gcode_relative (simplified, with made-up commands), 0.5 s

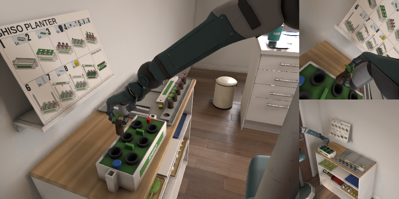R 88 626 1026, 1 9 -100, 7 99 9, 21, tips 15 27 124, 21 65 125, 4 62 125. Base. Camera -348 259 1438, 76 42 -51, 46 -89 -4

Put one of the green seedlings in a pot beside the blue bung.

G91 G1 X-24.6 Y-4.6 Z-2.1 A0.0 B0.1 C2.2 S6.7
M100 (base) 0.1 0.0 -0.1
